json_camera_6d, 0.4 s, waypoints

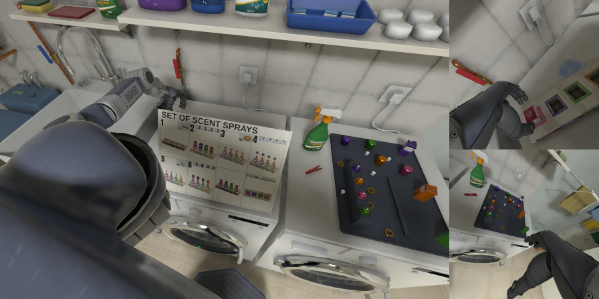R 462 297 302, 0 62 79, 63 -61 48, 96, tips 15 -12 123, 21 106 124, 4 106 125, -13 107 122, -28 104 102. L -208 -176 866, 0 62 79, -49 69 -54, 46, tips 15 -16 124, 24 -77 125, 6 -77 125, -10 -41 65, -22 -39 59. Base. Head 39 52. Camera 676, 0 -62 -79
{"right": {"position": [0.462, 0.297, 0.302], "rotation": [-0.777, -0.496, 0.388, 0.630, -0.611, 0.480], "gripper": 0.096, "thumb": [0.015, -0.012, 0.123], "index": [0.021, 0.106, 0.124], "middle": [0.004, 0.106, 0.125], "ring": [-0.013, 0.107, 0.122], "little": [-0.028, 0.104, 0.102]}, "left": {"position": [-0.208, -0.176, 0.866], "rotation": [0.871, 0.385, -0.305, -0.492, 0.687, -0.535], "gripper": 0.046, "thumb": [0.015, -0.016, 0.124], "index": [0.024, -0.077, 0.125], "middle": [0.006, -0.077, 0.125], "ring": [-0.010, -0.041, 0.065], "little": [-0.022, -0.039, 0.059]}, "base": [0.000, 0.000, 0.000], "head": [0.681, 0.906]}

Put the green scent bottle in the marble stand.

{"right": {"position": [0.462, 0.297, 0.302], "rotation": [-0.777, -0.496, 0.388, 0.630, -0.611, 0.480], "gripper": 0.096, "thumb": [0.015, -0.012, 0.123], "index": [0.021, 0.106, 0.124], "middle": [0.004, 0.106, 0.125], "ring": [-0.013, 0.107, 0.122], "little": [-0.028, 0.104, 0.102]}, "left": {"position": [-0.142, -0.187, 0.800], "rotation": [0.866, 0.391, -0.310, -0.499, 0.683, -0.533], "gripper": 0.046, "thumb": [0.015, -0.015, 0.124], "index": [0.024, -0.078, 0.125], "middle": [0.006, -0.078, 0.125], "ring": [-0.010, -0.040, 0.066], "little": [-0.021, -0.039, 0.059]}, "base": [0.000, 0.000, 0.000], "head": [0.681, 0.906]}
